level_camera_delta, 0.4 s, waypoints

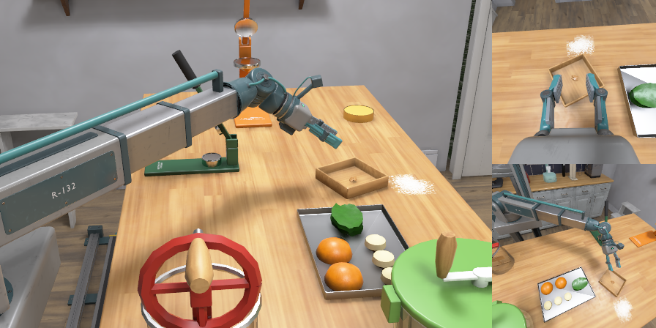R 203 564 1303, 81 58 6, 8 0 -100, 42. Camera 689, 0 44 90, 100 1 0

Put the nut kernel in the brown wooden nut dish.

done
